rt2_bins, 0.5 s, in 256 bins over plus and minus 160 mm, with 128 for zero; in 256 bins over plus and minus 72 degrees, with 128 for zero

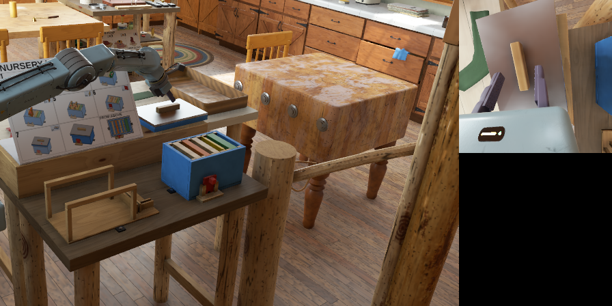R 878 156 203, 61 2 -79, 3 -100 0, 55. Base. Camera -177 -1274 852, 63 65 -43, 75 -65 10

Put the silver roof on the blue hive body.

0 130 127 117 128 128 128 46 128 128 128
